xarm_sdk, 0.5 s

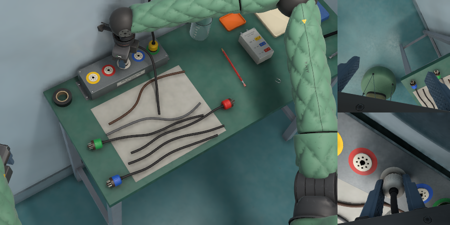R 725 -597 69, 0 0 -100, 1 -100 0, 30. L 875 -33 319, 0 0 -100, 0 -100 0, 110. Camera 504 235 1424, 2 -45 -89, -97 -22 9
right.set_servo_cartesian([724.8, -597.1, 68.6, 179.9, -0.1, 0.4])
right.set_gripper_position(235)
left.set_servo_cartesian([875.5, -33.4, 318.7, -179.9, 0.1, 0.1])
left.set_gripper_position(850)

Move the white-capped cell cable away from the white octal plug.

right.set_servo_cartesian([725.0, -597.5, 69.3, 180.0, 0.0, -0.1])
right.set_gripper_position(459)
left.set_servo_cartesian([875.8, -33.4, 318.4, -179.9, 0.1, 0.1])
